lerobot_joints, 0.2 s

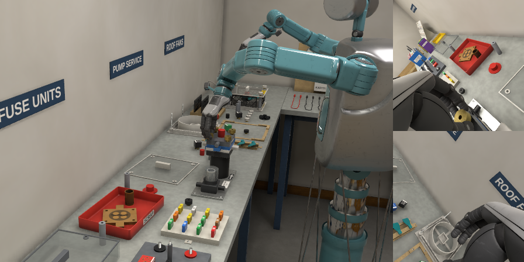R joints 81 74 -50 114 81 -81 24, 473 -339 345, 1 0 -100, 97 26 0, 36, tips 14 21 124, 24 72 125, 6 73 125. L joints 108 20 -119 90 81 -97 145, 518 198 176, -1 0 -100, -21 -98 0, 15, tips 17 -32 124, 24 -61 125, 6 -62 125. Torso joints 330. Base. Camera 190 1695 699, 23 -92 -32, -97 -26 4
{"right_j1.pos": 81.1, "right_j2.pos": 73.5, "right_j3.pos": -50.1, "right_j4.pos": 114.4, "right_j5.pos": 81.3, "right_j6.pos": -80.9, "right_j7.pos": 23.6, "right_grip.pos": 38, "right_thumb_x.pos": 14.5, "right_thumb_y.pos": 21.5, "right_thumb_z.pos": 124.1, "right_index_x.pos": 23.8, "right_index_y.pos": 72.5, "right_index_z.pos": 125.1, "right_middle_x.pos": 6.3, "right_middle_y.pos": 72.7, "right_middle_z.pos": 125.3, "left_j1.pos": 108.4, "left_j2.pos": 19.7, "left_j3.pos": -118.7, "left_j4.pos": 89.8, "left_j5.pos": 81.2, "left_j6.pos": -96.7, "left_j7.pos": 145.3, "left_grip.pos": 16, "left_thumb_x.pos": 16.5, "left_thumb_y.pos": -31.7, "left_thumb_z.pos": 123.5, "left_index_x.pos": 23.9, "left_index_y.pos": -60.9, "left_index_z.pos": 124.6, "left_middle_x.pos": 5.7, "left_middle_y.pos": -62.5, "left_middle_z.pos": 124.7, "t1.pos": 330.5, "forward.pos": 0.0, "left.pos": 0.0, "turn_left.pos": 0.0}

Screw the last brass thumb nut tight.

{"right_j1.pos": 81.1, "right_j2.pos": 73.4, "right_j3.pos": -50.2, "right_j4.pos": 114.4, "right_j5.pos": 81.1, "right_j6.pos": -80.9, "right_j7.pos": 23.7, "right_grip.pos": 38, "right_thumb_x.pos": 14.6, "right_thumb_y.pos": 21.2, "right_thumb_z.pos": 124.1, "right_index_x.pos": 23.8, "right_index_y.pos": 72.5, "right_index_z.pos": 125.1, "right_middle_x.pos": 6.3, "right_middle_y.pos": 72.8, "right_middle_z.pos": 125.3, "left_j1.pos": 111.9, "left_j2.pos": 27.1, "left_j3.pos": -121.5, "left_j4.pos": 103.9, "left_j5.pos": 68.2, "left_j6.pos": -85.7, "left_j7.pos": 128.6, "left_grip.pos": 0, "left_thumb_x.pos": 17.5, "left_thumb_y.pos": -57.7, "left_thumb_z.pos": 113.5, "left_index_x.pos": 21.9, "left_index_y.pos": -48.9, "left_index_z.pos": 120.6, "left_middle_x.pos": 5.7, "left_middle_y.pos": -48.5, "left_middle_z.pos": 118.7, "t1.pos": 330.8, "forward.pos": 0.1, "left.pos": -0.2, "turn_left.pos": 0.0}
